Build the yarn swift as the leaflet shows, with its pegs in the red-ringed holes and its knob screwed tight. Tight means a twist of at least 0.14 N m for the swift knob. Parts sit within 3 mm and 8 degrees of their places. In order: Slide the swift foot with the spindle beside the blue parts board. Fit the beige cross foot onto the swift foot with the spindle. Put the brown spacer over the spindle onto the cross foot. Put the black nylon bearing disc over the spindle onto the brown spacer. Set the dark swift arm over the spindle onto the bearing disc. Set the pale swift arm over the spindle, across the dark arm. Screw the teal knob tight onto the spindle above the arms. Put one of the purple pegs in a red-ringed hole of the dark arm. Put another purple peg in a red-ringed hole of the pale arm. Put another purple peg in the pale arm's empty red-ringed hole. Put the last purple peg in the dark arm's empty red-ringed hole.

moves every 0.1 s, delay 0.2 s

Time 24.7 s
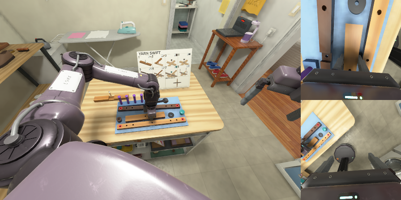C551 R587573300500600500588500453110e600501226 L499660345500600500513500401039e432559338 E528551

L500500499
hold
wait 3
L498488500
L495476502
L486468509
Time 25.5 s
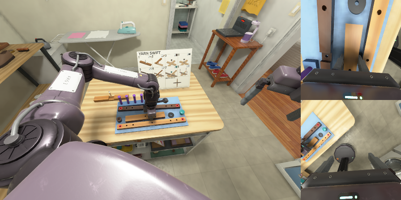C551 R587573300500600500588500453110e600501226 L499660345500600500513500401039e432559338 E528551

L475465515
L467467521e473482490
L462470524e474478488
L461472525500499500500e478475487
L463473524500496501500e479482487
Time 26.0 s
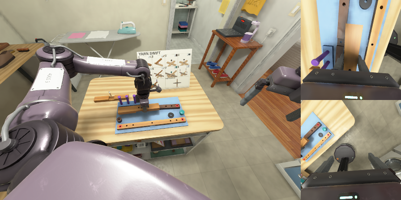C551 R587574300500600500588500453110e600502226 L487644353501600500513500401039e421553334 E528551

L469477520500490501500
L475484515500484501500e489496493
L479488513500482501500e494492495
L481490513500482501500
L481492512500482500500
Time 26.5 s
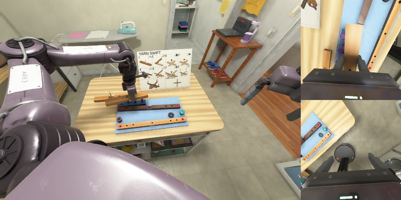C551 R587573300500600500588500453110e600501226 L470632365501600500530500405039e409545327 E528551

L480493512501482500500
L480494512501482500500
L480495512500482501500
L480497512500482501500
L481498513500482500500
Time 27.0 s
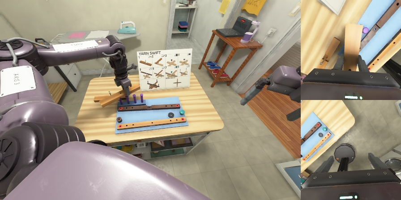C551 R587573300500600500588500453110e600501226 L459629372501600500561500421039e405544324 E528551

L480499513500482500500
L479500512500482501500
L479502512500482501500e501500501
L480503512500482500500e503498502
L481503512500482500500
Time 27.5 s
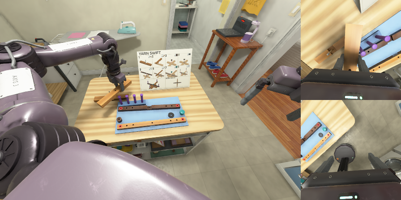C551 R587573300500600500588500453110e600501225 L448629380500600500583500444039e403546323 E528551

L481503512500482500500
L481504512500482500500
L481505512500482501500
L481505512500482501500
L480505512500482500500
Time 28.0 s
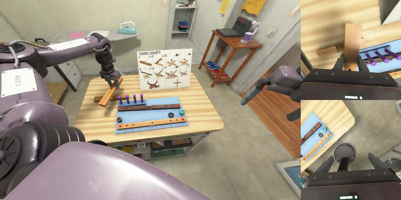C551 R587573300500600500588500453110e600501225 L436632388501600500598499479039e404546323 E528551

L478505513501483500500
L478506513501486500500
L483510510500492500500
L489512506
L495508502
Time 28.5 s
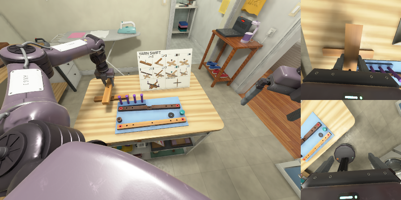C551 R587573300500600500588500453110e600501225 L425636396501600500600499510039e407548325 E528551

hold
hold
hold
L501498498500499500500
hold
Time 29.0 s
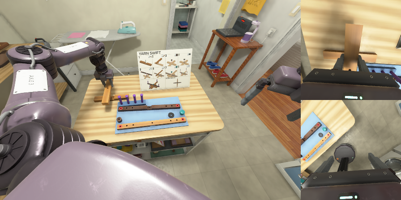C551 R587573300500600500588500453110e600501225 L422640397500600500599500510039e408550327 E528551

L501501498
L501503498
L500503497
L500503497
L500504498
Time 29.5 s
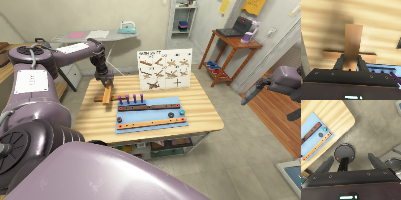C551 R587573300500600500588500453110e600501225 L423641397500600500599500511039e409550327 E528551

L501504498
L501504498
L501503498
L500503498
L500504498
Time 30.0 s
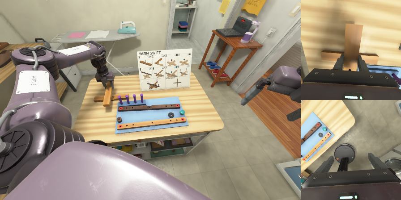C551 R587573300500600500588500453110e600501225 L423644397500600500599500511039e409551327 E528551

L501504498
L501503499
L500502499
hold
L500499498
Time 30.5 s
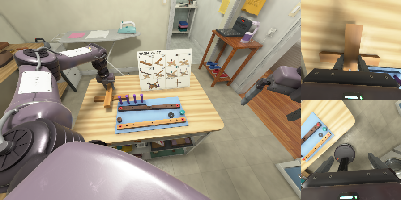C551 R587573300500600500588500453110e600501225 L423647397500600500599500511039e410552328 E528551

hold
L501499498
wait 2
L500499498
L500501498
L500502498
L500498498
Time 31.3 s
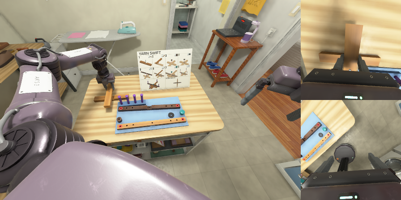C551 R587573300500600500588500453110e600501225 L423647397501600500599499511039e410553328 E528551

hold
L501498499
hold
hold
hold
hold
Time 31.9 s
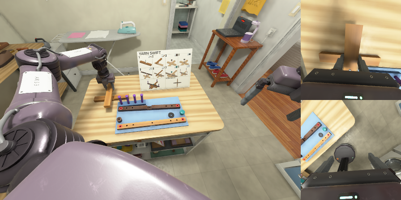C551 R587573300500600500588500453110e600501225 L423647397500600500599500511039e410553328 E528551

L500497498501500500500
hold
hold
hold
L501499498
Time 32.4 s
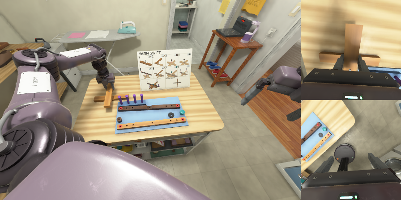C551 R587573300500600500588500453110e600501225 L423647397500600501599499511039e409553327 E528551

hold
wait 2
L500499498
L500500498
L500501498
L501501499
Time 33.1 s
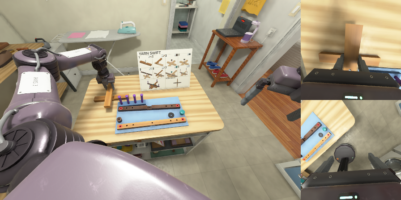C551 R587573300500600500588500453110e600501225 L423647397500600501599499511039e409553327 E528551

hold
hold
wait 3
L501498497
hold
hold
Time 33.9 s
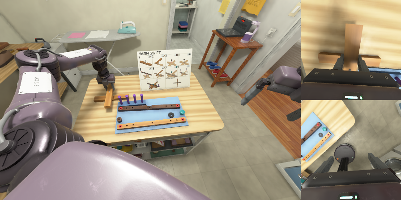C551 R587573300500600500588500453110e600501225 L423648397500600501599499511039e409553328 E528551

hold
L500504498
L500511498
L500516498
L501517498
L500515498
